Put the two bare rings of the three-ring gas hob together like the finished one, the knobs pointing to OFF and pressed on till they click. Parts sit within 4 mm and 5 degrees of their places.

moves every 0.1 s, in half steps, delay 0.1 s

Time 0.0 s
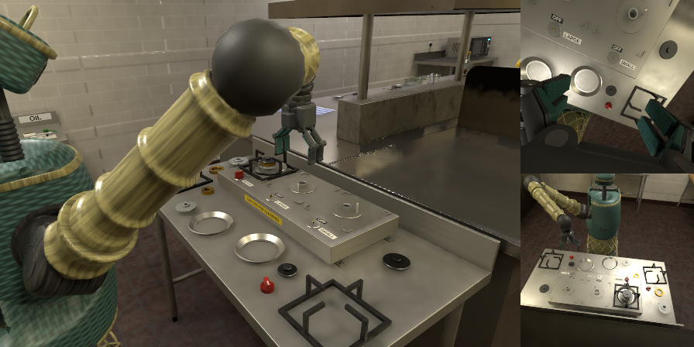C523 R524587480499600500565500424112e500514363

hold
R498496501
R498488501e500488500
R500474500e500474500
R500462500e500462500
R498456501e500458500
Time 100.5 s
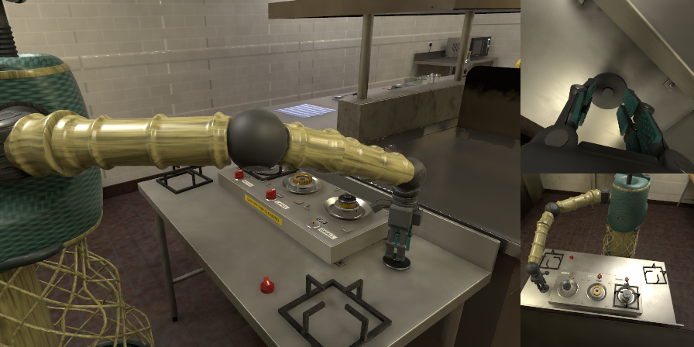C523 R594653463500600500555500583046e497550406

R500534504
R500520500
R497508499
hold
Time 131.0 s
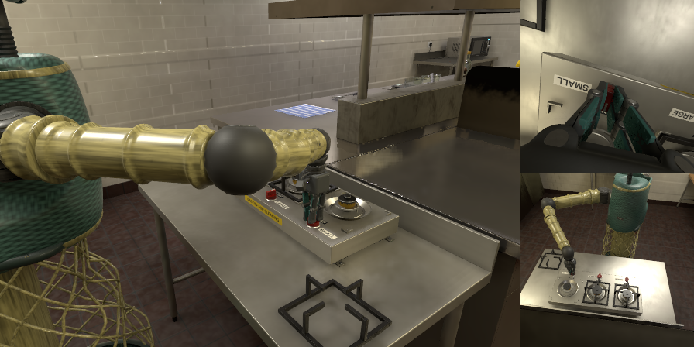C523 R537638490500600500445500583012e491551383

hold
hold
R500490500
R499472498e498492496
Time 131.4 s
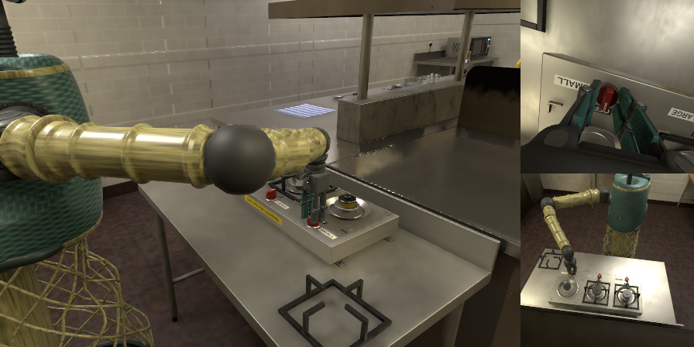C523 R536638490500600500445500583031e491550383

R500464475500504500508e489492472
R500472434500512500500e476492440
R503486398500522500517e463496416
R502500380500530500500e453500407
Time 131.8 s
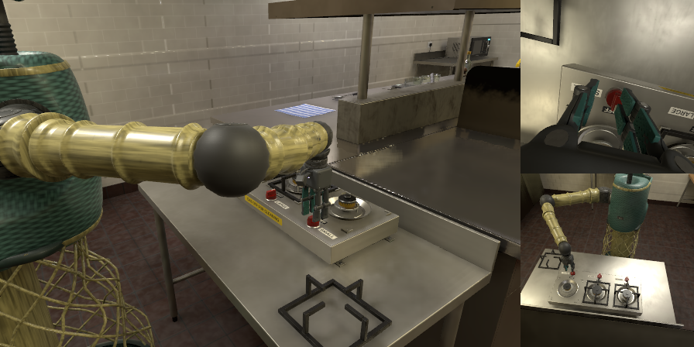C523 R537631480500600500450500587043e488548376

R502508375500536500510e448504405
R503508377500542500500e444506407
R502512375498544501511e443508413
R502516375498544501500e440510416
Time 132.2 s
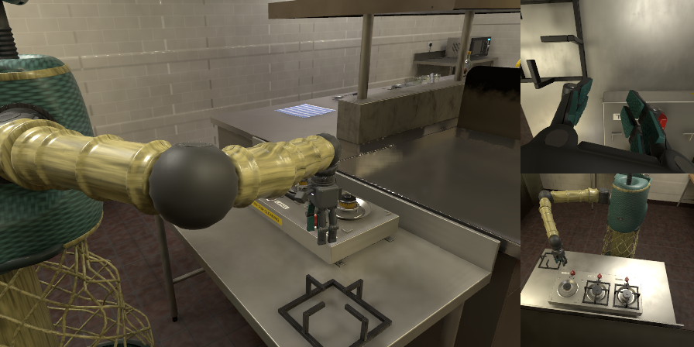C523 R537633454500600501476500597062e477549356

R504518375500544500511e439510422
R503520377500540500500e441512430
R501520385498534501508e442514436
R501520402498526501500e452512451
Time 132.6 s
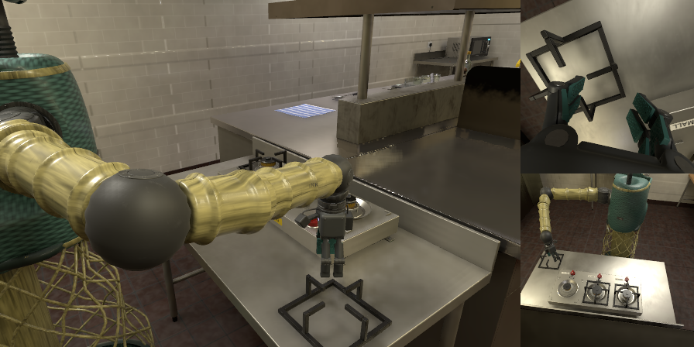C523 R538637427500600501507499600084e464552339

R501522427500516500500
R503518455
R502512478497502499500
hold
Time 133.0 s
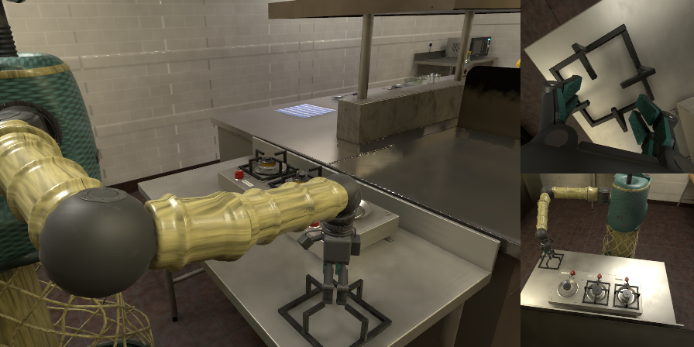C523 R538641413500600501517499599088e456554331

R498500501
hold
hold
hold
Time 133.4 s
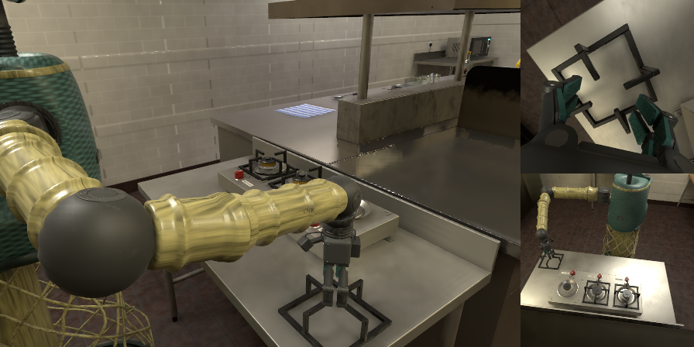C523 R538642412500600500518500598088e456554330

R501518502
R501534502
R498536501
R498524501
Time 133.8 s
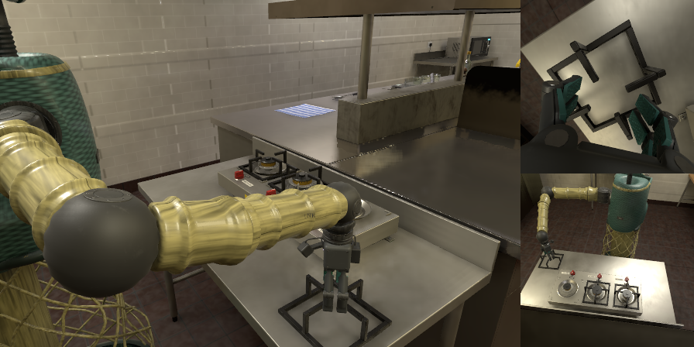C523 R539647412500600499517501598088e457554331

R498512501
hold
hold
R498498501500500500463
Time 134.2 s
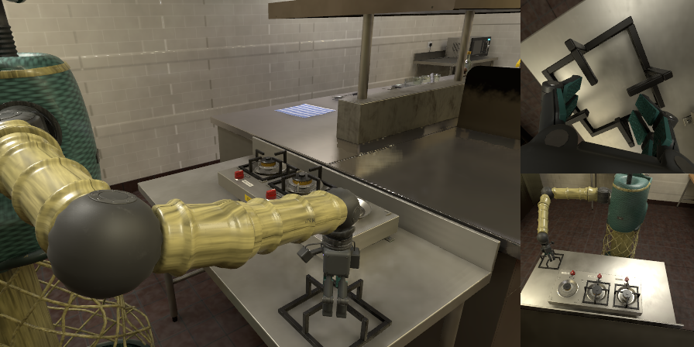C523 R538649412500600500517500598088e457555332

hold
hold
hold
R498500501
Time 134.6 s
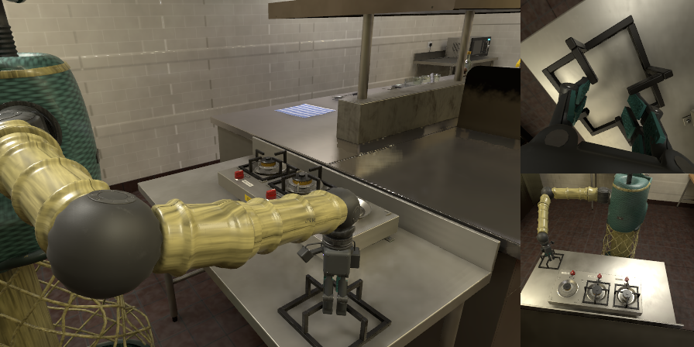C523 R539649412500600500517500598063e457555332

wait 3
R498478501
R497452499
R499412503e486488487
R500378509
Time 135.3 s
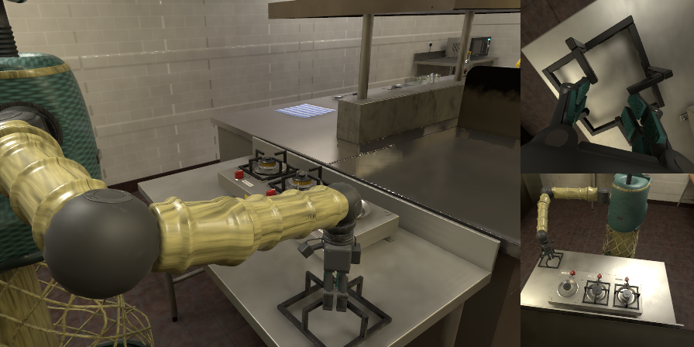C523 R538644412499600500517501598063e456554331

R506362527
R512366551502502499500
R520390582
R527416608e560472563
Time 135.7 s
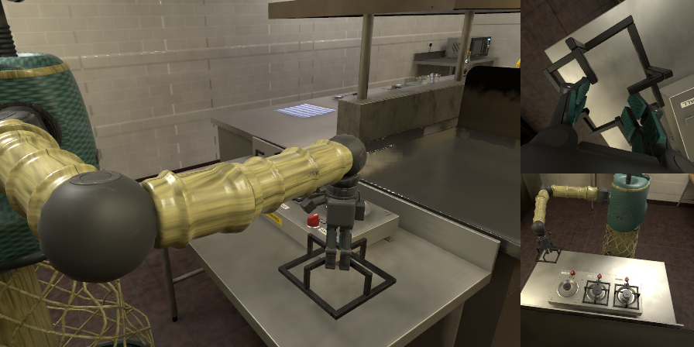C523 R540619418499600500519500598063e457548332

R534444628e571480580
R535470634e571484587
R535484634499500498500e571488596
R533490630e566490599
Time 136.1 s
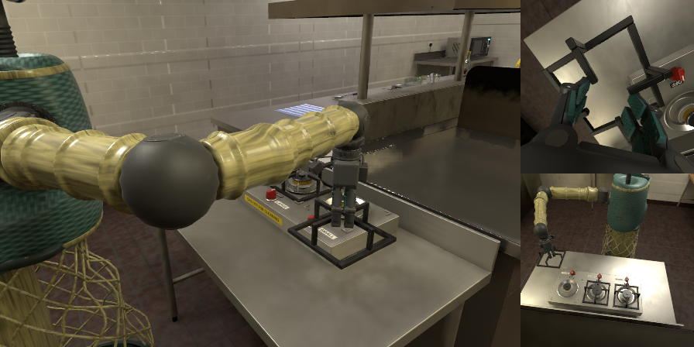C523 R548610444499600500519500598063e472543348

R535492627501500497500
R538494623
R538492623502502499500e554496614
R535492629
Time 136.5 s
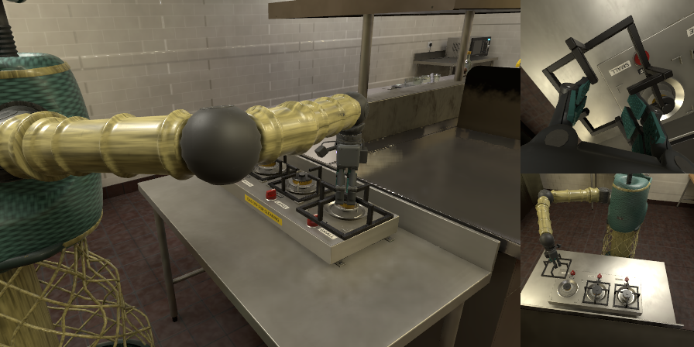C523 R556610471499600500519500598063e485540371

R534496632
R534502628e535504622
R530518609501500497500e527518608
R525534587
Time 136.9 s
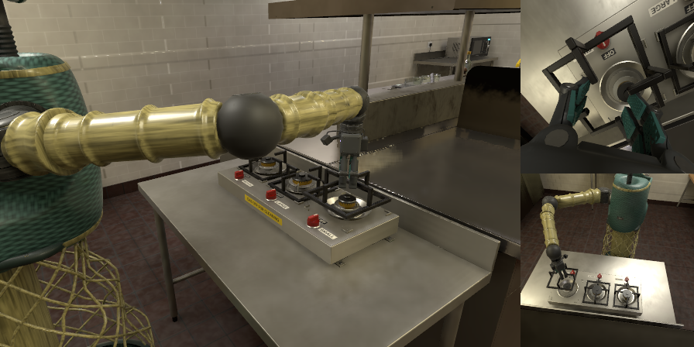C523 R563612499499600500520500598063e495541398

R516542555
R508540532
R502530512
R500514504e502518504
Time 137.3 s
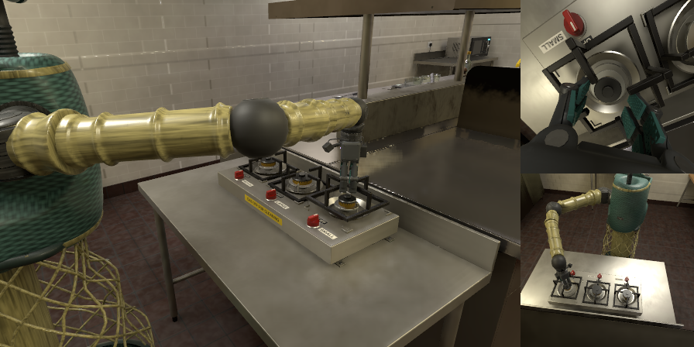C523 R567622510500600500520500598063e498546412

R499502498e501512497
R499496498e500500500
hold
hold
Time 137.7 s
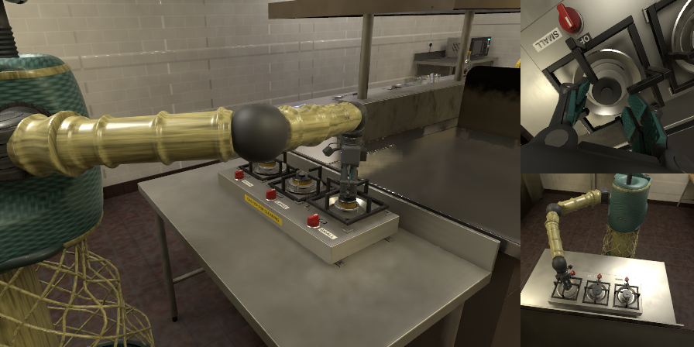C523 R567625510500600500520500598063e498548413

hold
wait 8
R496490500
hold
R497490499
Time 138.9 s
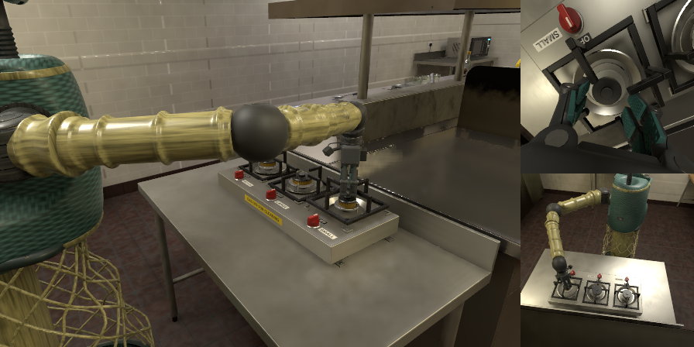C523 R567625510500600500520500598063e498548413

hold
hold
R498500501499500498500
R499508503498500496500
